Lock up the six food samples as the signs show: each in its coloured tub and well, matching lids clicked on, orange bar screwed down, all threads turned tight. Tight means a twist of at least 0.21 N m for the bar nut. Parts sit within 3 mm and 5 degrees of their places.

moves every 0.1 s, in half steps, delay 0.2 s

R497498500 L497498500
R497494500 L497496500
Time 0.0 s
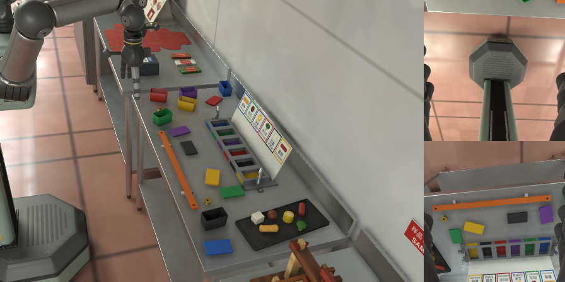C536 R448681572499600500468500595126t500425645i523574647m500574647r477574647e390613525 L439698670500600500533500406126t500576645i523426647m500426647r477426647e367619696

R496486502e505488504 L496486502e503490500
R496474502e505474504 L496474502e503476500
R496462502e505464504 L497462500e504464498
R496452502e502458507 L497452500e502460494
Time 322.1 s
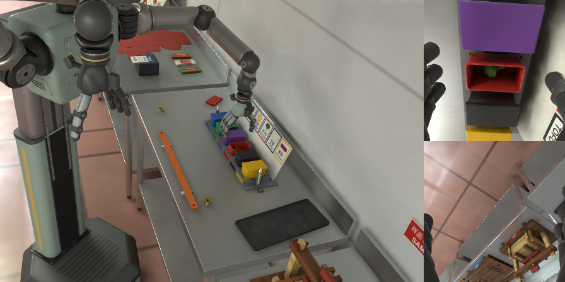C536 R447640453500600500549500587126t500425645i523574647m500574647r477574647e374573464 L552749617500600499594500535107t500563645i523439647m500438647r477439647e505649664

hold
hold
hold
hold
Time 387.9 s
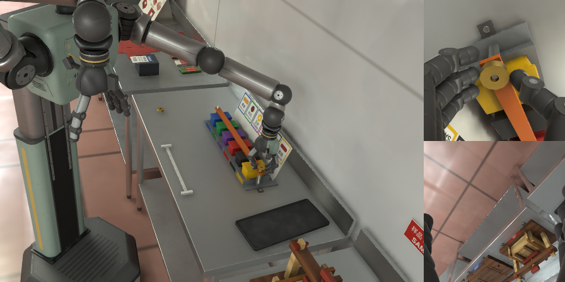C536 R448640452500600501549500587126t500425645i523574647m500574647r477574647e373573464 L574752563500600500400500499028t500524645i523478646m500478647r477479646e515665601

Li500504500
Lt500496499i500501500m500503499r500500499
Lt500491498i500502499m500506498r500501499
Lt500486496i500503498m500509497r500504498
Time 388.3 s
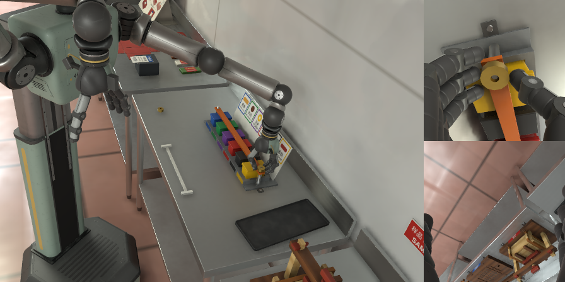C536 R448640452500600501549500587126t500425645i523574647m500574647r477574647e373573464 L574752563500600500400500495026t500523645i523482646m500479647r477483646e515665600

L495496503r500504499
L495496503i500503499m500510497r500504499
Lm500511497
Li500502500
Lm500512497r500501500
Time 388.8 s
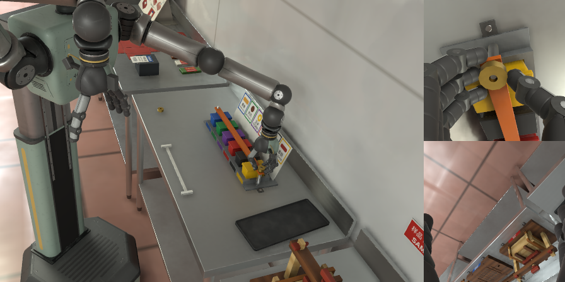C536 R448640452500600501549500587126t500425645i523574647m500574647r477574647e373573464 L574752563500600500400500495025t500521644i523485644m500478647r477487645e515666601

L496496502500500497500t500486494i500503499m500514496r500503499
L493498502499500492500t500480492i500506498m500517495r500506498e506504534
L486498501499500489500
L486498501m500518494
L490498502t500484494i500502500m500522493
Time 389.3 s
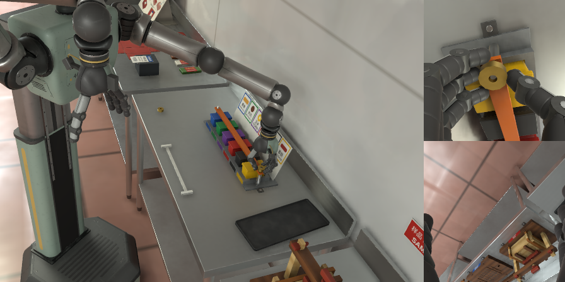C536 R448640452500600501549500587126t500425645i523574647m500574647r477574647e373573464 L573752563505600500400505495024t500518644i523490643m500476648r477492643e516667609

L493498502500500500500t500489496i500500501m500519495r500500501
Lt500486494i500501500m500525492r500501500
Lt500476487i500507497m500531488r500507497
Lt500473485i500508496m500533487r500508496
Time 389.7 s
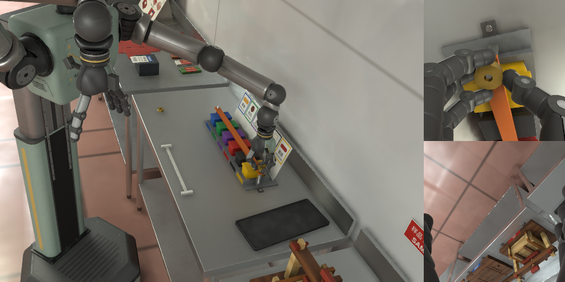C536 R448640452500600501549500587126t500425645i523574647m500574647r477574647e373573464 L573752563506600500400506495024t500516643i523491643m500474648r477493643e515668611

Lt500473485i500508497m500535487r500508497
Lm500536486
hold
Li500502500m500538485r500502500
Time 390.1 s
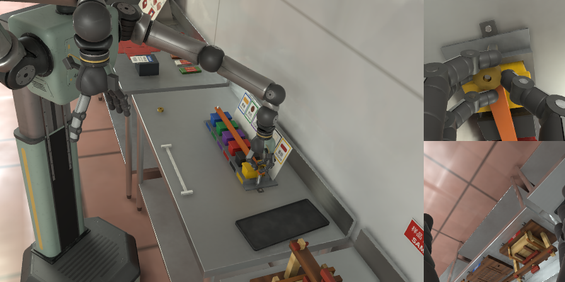C536 R448640452500600501549500587126t500425645i523574647m500574647r477574647e373573464 L572752563506600500400506495022t500514643i523499640m500474649r477500640e515668611

L497496503500504500500t500474486
L499496504500524500500e504486495
L499496504499542502500e507474498
L500496506499552502500
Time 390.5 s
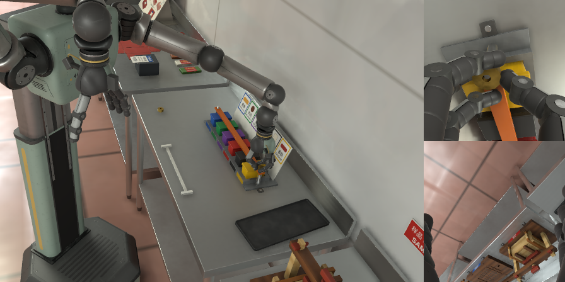C536 R448640452500600501549500587126t500425645i523574647m500574647r477574647e373573464 L572752563506600500400506503021t500513643i523502640m500473649r477503640e516667612

L502496504500554500500
L500496503500554500500
L500496503500554500500i500501500m500539484r500501500
L500496503497554500500
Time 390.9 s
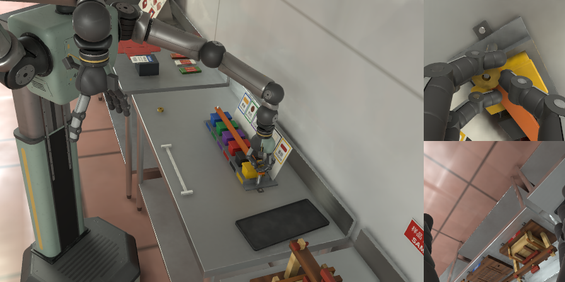C536 R448640452500600501549500587126t500425645i523574647m500574647r477574647e373573464 L572752564506600498409506541021t500512643i523502640m500473649r477503640e517664614

L500496503497554500500e505486494
L502496501500552500500
L502496501500552500500
L502496501500554500500
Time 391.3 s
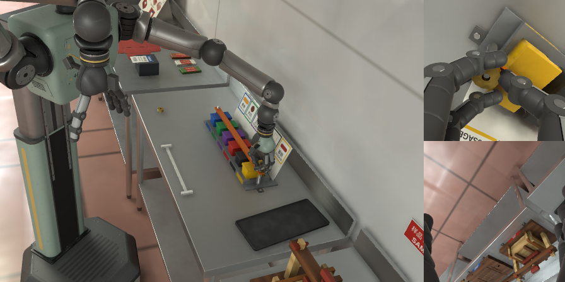C536 R448640452500600500549500587126t500425645i523574647m500574647r477574647e373572464 L573753565504600495432506573021t500512643i523503640m500473649r477504640e517662615

L502496501500554500500
L500496500500554500500t500476487m500540483
L500496500500552500500
L500496500500552500500
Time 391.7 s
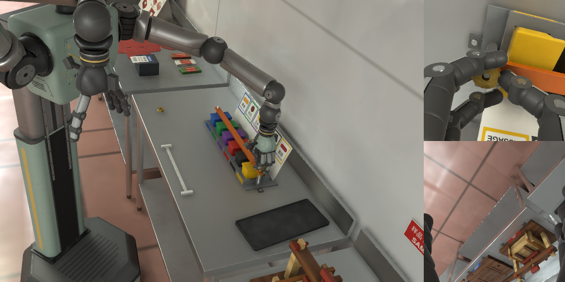C536 R448640452500600500549500587126t500425645i523574647m500574647r477574647e373573464 L573753565502600494467506594021t500512643i523503640m500473649r477504640e517660613

L500496500501554498500
L501496498501552498500
L501496498500554500500
L498496499498552499500
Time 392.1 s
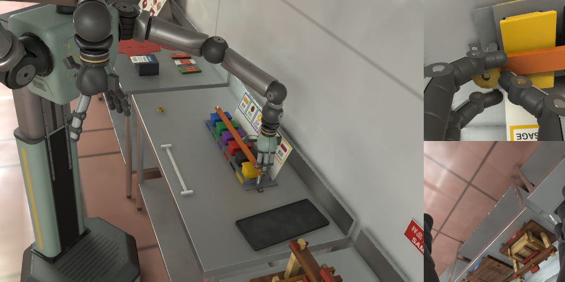C536 R448640452500600500549500587126t500425645i523574647m500574647r477574647e373573464 L574753565500600494501506600021t500512643i523503640m500473649r477504640e518658610

L498496499498554499500
L498496499500554500500
L500496497501552498500t500477488m500541482r500501499
L497496497501554498500
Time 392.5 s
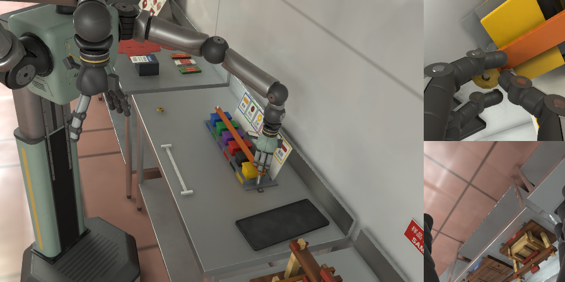C536 R448640452500600500549500587126t500425645i523574647m500574647r477574647e373573464 L575753565497600493540507592021t500512643i523503640m500473649r477504640e517657605

L494496500500498500500
hold
L496498502
hold
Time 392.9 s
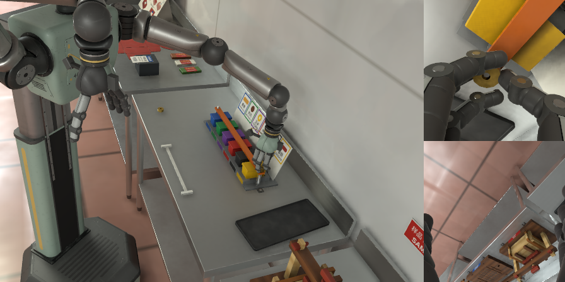C536 R448640452500600501549500587126t500425645i523574647m500574647r477574647e373573464 L575752565496600494552507585021t500512643i523503640m500474649r477504639e517657604

hold
L497498500500514500500
L497496500500528500500
L497496500501522498500
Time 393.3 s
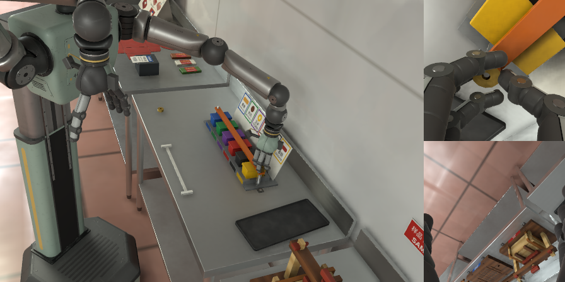C536 R448640452500600501549500587126t500425645i523574647m500574647r477574647e373573464 L575752565496600494553507585021t500512643i523503640m500473649r477504639e517657603

hold
hold
Lt500482492i500501500m500527491
Lt500494498i500501500m500512497
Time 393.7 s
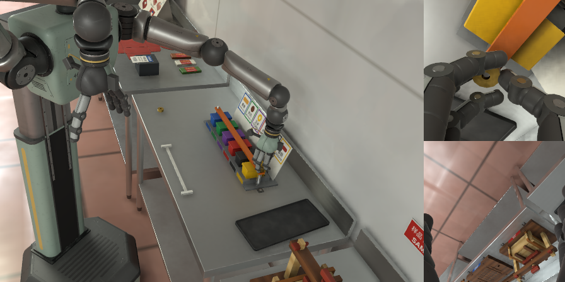C536 R448640452500600500549500587126t500425645i523574647m500574647r477574647e373573464 L575752565496600495562507578022t500512643i523503640m500473649r477504639e517657601

Lt500501500i500499500m500501500
Lm500499500r500499500
Lt500501499i500498500r500498500
Li500498500
Lt500502499i500496500m500498499r500496500
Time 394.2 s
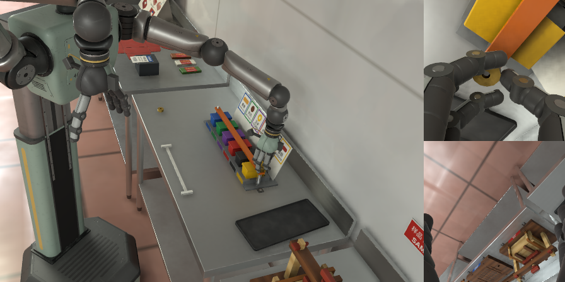C536 R448640452500600501549500587126t500425645i523574647m500574647r477574647e373573464 L576752564496600495563506578027t500515644i523502640m500471649r477503639e517657601

Lt500507500i500487503m500496498r500487503
Lt500513501i500479506m500495498r500478506
Lt500515501i500475506m500494498r500475506
Lt500510501i500474505m500497499r500480505
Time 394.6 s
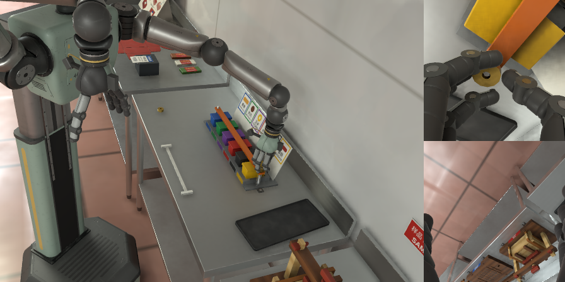C536 R448640452500600501549500587126t500425645i523574647m500574647r477574647e373573464 L575752565496600495563506578035t500520644i523493642m500468648r477493642e517657601

Li500485502m500500499r500487502
Li500494501m500503500
L493492499m500504500r500497501
L487486500i500501500m500504500
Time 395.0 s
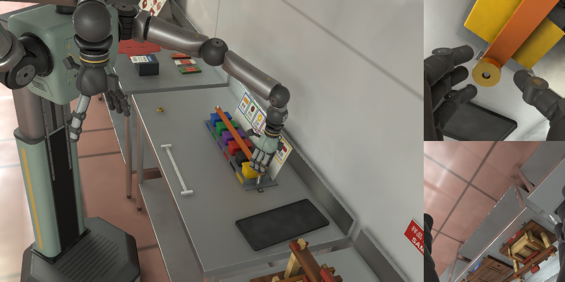C536 R448640452500600501549500587126t500425645i523574647m500574647r477574647e373573464 L576752564496600495563506578046t500530644i523470647m500466647r477473646e517657601

L476476513500496500500m500503500
L460472535500490500500t500502500i500500499r500498500e512474591
L441482560500482500500i500499500e501484626
L423498579499476502500i500499500e489508637
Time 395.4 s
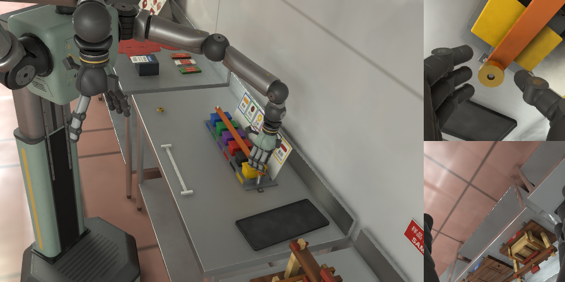C536 R448640452500600501549500587126t500425645i523574647m500574647r477574647e373573464 L571748567496600495560506580043t500530645i523471646m500470647r477471647e519653614

L414506587499472502500
L411506590500468500500
L412506586502464501500
L410506589502460501500
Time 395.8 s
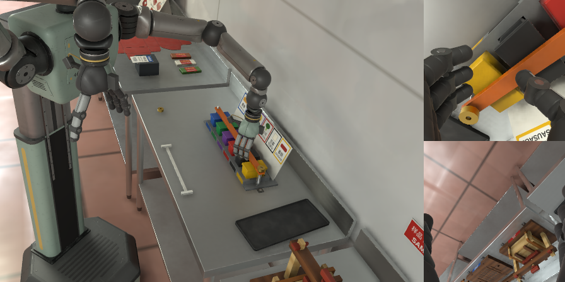C536 R448640452500600500549500587126t500425645i523574647m500574647r477574647e373572464 L554749585498600494542506591044t500531645i523470646m500470647r477470647e514654645

L411506587502458501500
L411506590502456501500
L411506590502454501500
L413506589502454501500
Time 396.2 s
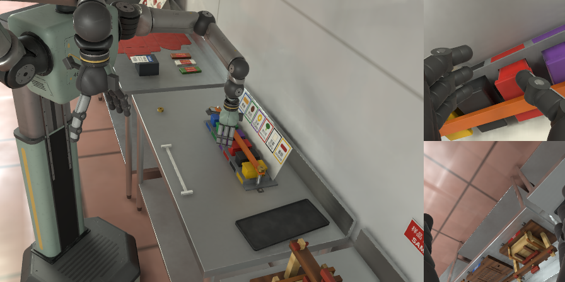C536 R448640452499600501549500587126t500425645i523574647m500574647r477574647e373572464 L535750605500600495511504599044t500532645i523470646m500470647r477470647e502654668

L411508590502452501500
L411508590502452501500
L414506587502454501500
L414506587502454501500e416464557
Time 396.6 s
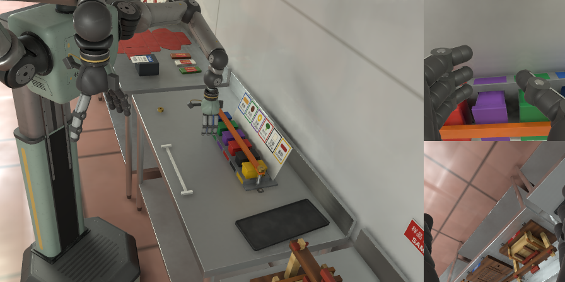C536 R448640452499600501549500587126t500425645i523574647m500574647r477574647e373572464 L516752625501600497475503597044t500532645i523470646m500470647r477470647e485649686

L414506587502456501500e408466551
L413506589502456501500e403464547
L413506589502458501500
L413506589502460501500
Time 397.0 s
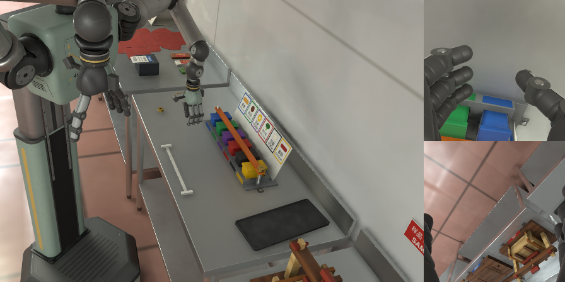C536 R448640452500600501549500587126t500425645i523574647m500574647r477574647e374573464 L497754644502600498443502582044t500532645i523470646m500470647r477470647e465640698

L413506591502462501500
L415506588502466501500e400454513
L415506586502470501500e404460506
L420504579500474500500e416466497
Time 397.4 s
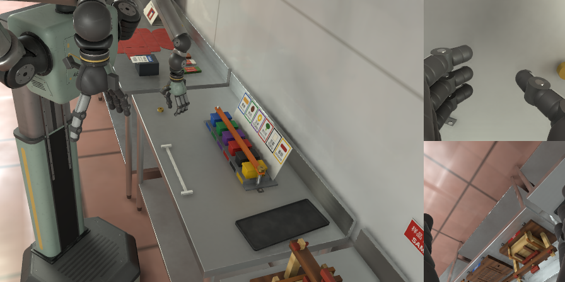C536 R448640452499600501549500587126t500425645i523574647m500574647r477574647e374573464 L476756666501600500420501560044t500532645i523470646m500470647r477470647e443630702

L433504567500480500500e434472494
L448502553500486500500e450476494
L471500531e473488495
L489500509e494500498
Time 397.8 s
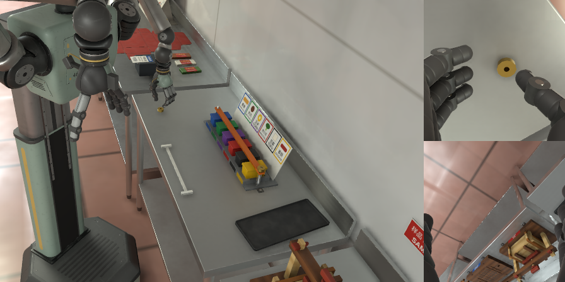C536 R448640452500600500549500587126t500425645i523574647m500574647r477574647e374572464 L463757679501600500413501549044t500532645i523470646m500470647r477470647e428623702

L497500500502500501500
hold
hold
hold
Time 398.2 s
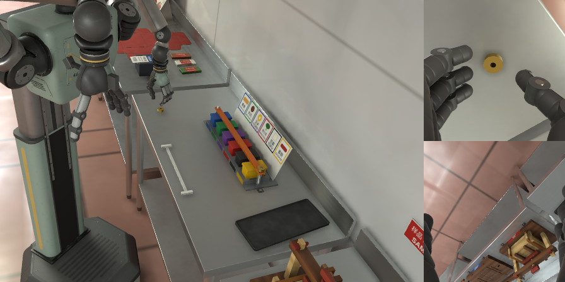C536 R448640452499600500549500587126t500425645i523574647m500574647r477574647e374573464 L463757680500600500413500549044t500532645i523470646m500470647r477470647e427622702

hold
hold
L500500497
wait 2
L498498499
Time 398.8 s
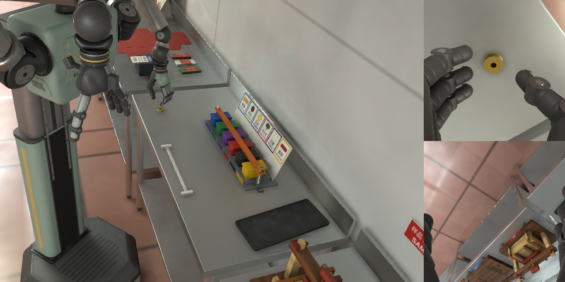C536 R448640452500600500549500587126t500425645i523574647m500574647r477574647e374573464 L463757679500600500413500549044t500532645i523470646m500470647r477470647e427623702

hold
L500502503500490500500
L504514511500466500500
L506526518500448500500
L506528515498438499500e500532506
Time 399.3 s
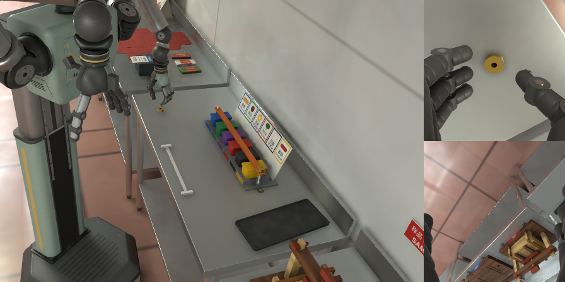C536 R448640452500600501549500587126t500425645i523574647m500574647r477574647e374573464 L464758680500600500408500539044t500532645i523470646m500470647r477470647e428624702

L504528511498438499500e495532506
L500532506500440500500e500536506
L499536504500450500500
L499538502500472500500
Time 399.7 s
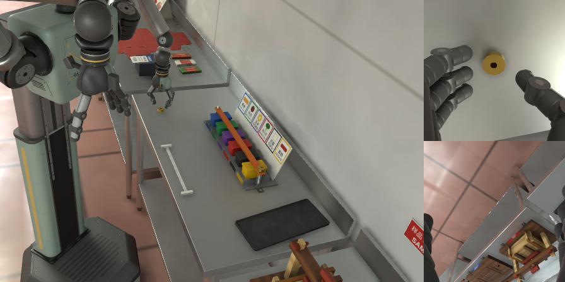C536 R448640452500600501549500587126t500425645i523574647m500574647r477574647e374573464 L465767683500600499401500489044t500532645i523470646m500470647r477470647e428631703

L499532502
L500516500
hold
hold
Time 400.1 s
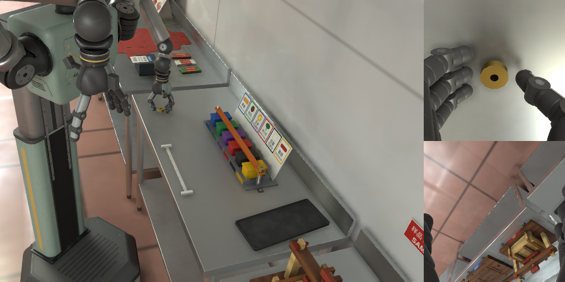C536 R448640452499600500549500587126t500425645i523574647m500574647r477574647e374573464 L465772683500600499402500481044t500532645i523470646m500470647r477470647e432636704

Li500501500m500501500r500501500
Lt500496500i500504500m500505500r500505500
Lt500493500i500508500m500508500r500508500
Lt500490500i500510500m500511500r500511500
